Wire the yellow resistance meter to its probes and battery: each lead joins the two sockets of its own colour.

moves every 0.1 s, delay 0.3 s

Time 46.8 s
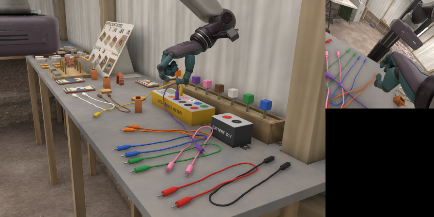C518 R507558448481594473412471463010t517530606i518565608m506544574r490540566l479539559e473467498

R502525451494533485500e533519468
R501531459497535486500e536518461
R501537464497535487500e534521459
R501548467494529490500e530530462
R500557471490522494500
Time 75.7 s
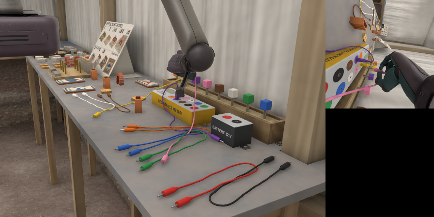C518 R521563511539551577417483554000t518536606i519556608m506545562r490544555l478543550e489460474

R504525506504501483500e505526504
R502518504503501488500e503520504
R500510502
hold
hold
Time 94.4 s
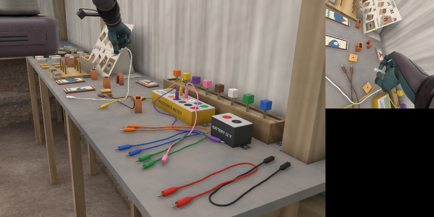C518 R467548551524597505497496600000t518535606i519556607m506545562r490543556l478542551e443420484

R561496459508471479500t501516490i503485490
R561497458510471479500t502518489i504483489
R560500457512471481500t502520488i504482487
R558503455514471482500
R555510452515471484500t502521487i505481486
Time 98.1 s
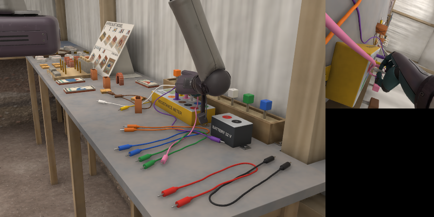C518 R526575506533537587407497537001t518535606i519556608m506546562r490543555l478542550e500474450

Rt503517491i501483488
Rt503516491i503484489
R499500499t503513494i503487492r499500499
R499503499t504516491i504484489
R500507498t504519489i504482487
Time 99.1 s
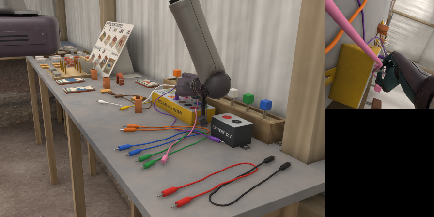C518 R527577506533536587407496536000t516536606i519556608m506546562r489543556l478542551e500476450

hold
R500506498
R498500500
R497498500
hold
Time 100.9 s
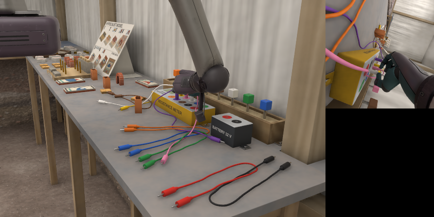C518 R523571498533548582408498538010t518529607i518564608m506544572r490541562l479539558e498463451

R475477463470516517500i500499500r500500502
R473483461471517519500
R472487459472517520500
R469491456472516522500r500499501
R468495453473515523500
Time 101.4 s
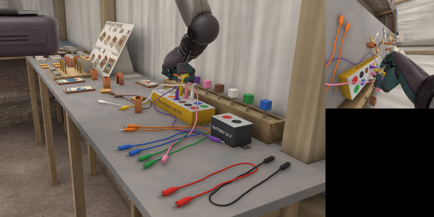C518 R514560482530583548416499555010t518529607i517565608m506543574r490541565l478539560e484439459

R467498451473514524500
R466502449474514525500
R464509447475513526500
R464518446477513526500
R466533449479512525500
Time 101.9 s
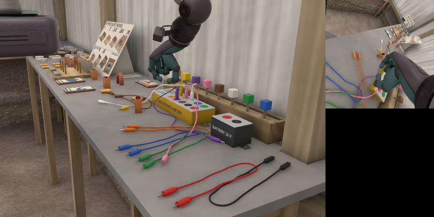C518 R500559461506600507431499572010t518529607i517564608m506543574r490540566l478539560e478434466

R469546454482510523500
R475558463486509520500
R481562472489508517500
R487557481491507513500
R491546487493505509500
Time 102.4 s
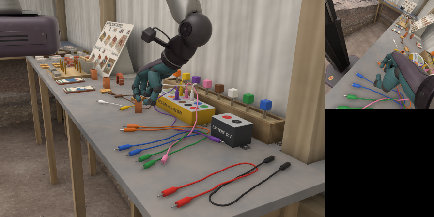C518 R486572440471594480444500583010t518529607i517564608m506543574r490540566l478539560e489454468

R495528493496503505500
R497514497
hold
hold
hold
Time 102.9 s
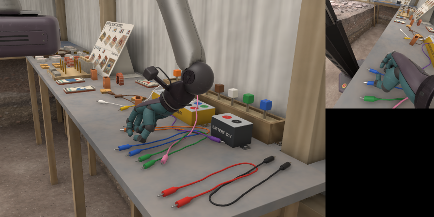C518 R482589434457587475450500587010t518529607i517564608m506543574r490540566l478539560e496474466

hold
R494503499
R489507499
R485512500
R484514501
R487513504500499500500
R490511506
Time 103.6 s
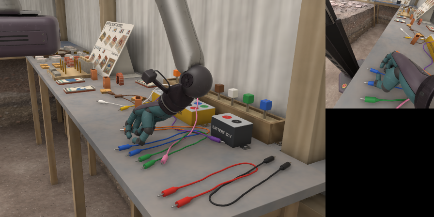C518 R479592434457587475450500587010t518529607i517564608m506543574r490540566l478539560e496475466

R494508505t499500500
hold
hold
Ri500501501
Rt499505500i500496501
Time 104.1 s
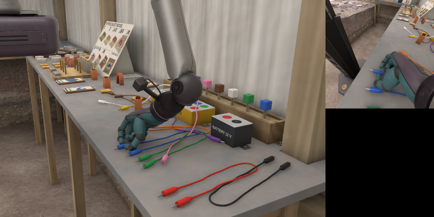C518 R476596436457587474449501586009t518529606i518563607m506543574r490540566l478539560e496477467

hold
Ri500495500
Rt500503500i501495500
Ri501495500
Rt500501500i500500501
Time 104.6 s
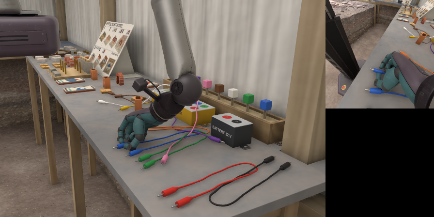C518 R475595436457587474449500586004t518533606i518561608m506543574r490540566l478539560e496477467

Rt500505497i501494497m500500498r500500499l501500499
Rt501513492i502487492m500500497r500500497l501500497
R499500499t502519488i504482487m500500497
R499493499501500500500t502518489i503483488m500500497r500500497l501500497
R499486499501500499500t502520488i502481487m500500497r500500497l501500497
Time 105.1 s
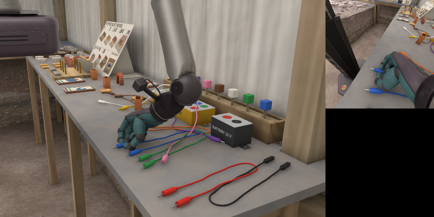C518 R475596436457587474449500586000t518535606i519557607m507543573r490540565l479539559e496478467

R499477499503500496500t502516492i503484491m500500497
R499474499504500493500t501511495i502488494m500500497r500500497l500500498
R499479499504500493500t501508496i502491495m500500497r500501497l500500498
Rm500500497l500500498
Rm500500497r500501497l500501498
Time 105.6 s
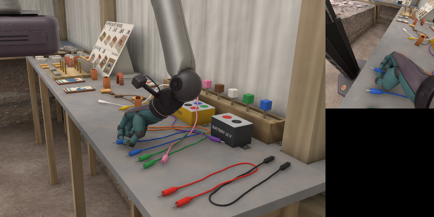C518 R476590436460589477449500586000t518535606i520556608m507543568r490540560l479539555e495471467

hold
Rm500501498r500501498l500501499
hold
hold
Rm500501499r500502499l500501499
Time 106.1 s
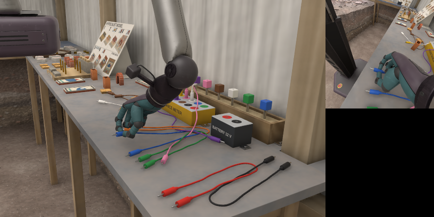C518 R476587436464591479449500586000t518535606i520556608m507544564r490541557l478540552e494467467

hold
hold
hold
hold
hold
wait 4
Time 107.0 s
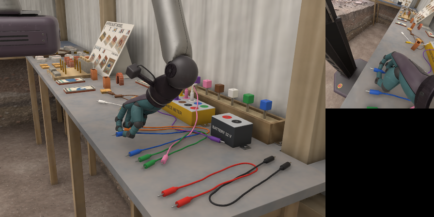C518 R476587436464591479449500586000t518535606i520556608m507545563r490543555l478541551e494467467

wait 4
Rt503509495
hold
hold
hold
R502487503504498495500e496480497
R506472507507496490500e491462493
R513453514513494483500e481438492
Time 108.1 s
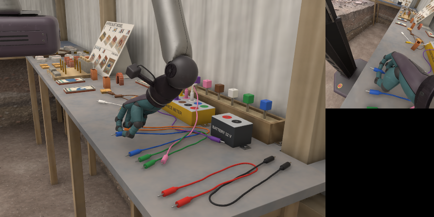C518 R476587436464591479449500586001t520535606i520556608m507545563r490543555l478541551e494467467

R518442521516492478500e471426491
R524436528519491475500
R529435532521490475500t501511495i501489493
R533438537523490475500t501513493i501487491
R537443540525490475500t501515492i502486491
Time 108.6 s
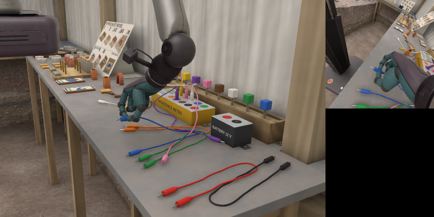C518 R481573442483598490443498582001t520535606i520556608m507545563r490543555l478541551e486444463

R541454545526490475500t501517490i503484489
R545466548528490475500t502519489i504483488
R548479551529490476500t502519488i504482486
R550489553530490476500
R551499554531490477500t501519488i504482487
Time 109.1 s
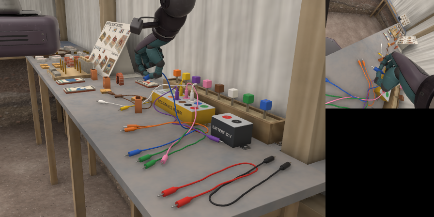C518 R499548462521594528429495571000t520536606i519556608m507545562r490543555l478541551e474425456

R551508554532490478500
R548522551531491481500
R544537547530491483500
R535552537526493486500
R524562526522495489500
